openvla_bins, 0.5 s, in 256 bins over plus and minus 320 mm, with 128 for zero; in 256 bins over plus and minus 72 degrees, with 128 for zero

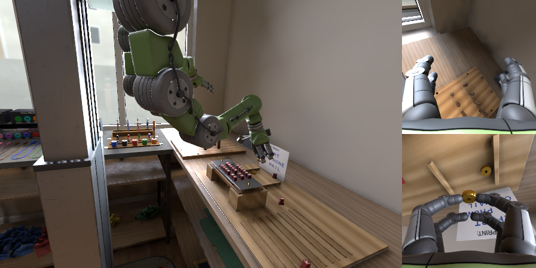R 282 113 832, 33 90 29, -6 -28 96, 19, tips 18 -17 131, 18 18 130, -18 10 127, -18 -10 127. L 3 -280 1253, 32 42 85, 95 -13 -30, 126, tips 18 74 147, 18 -74 147, -18 -74 147, -18 74 147. Base. Camera 425, 5 -96 -27

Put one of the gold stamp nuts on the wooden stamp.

87 121 135 134 31 100 7 128 129 127 128 126 127 128 127 128 128 129 127 128 128 128 128 128 128 255 128 128 128 128 128 128 128 128 128 128 128 128 128 128 128
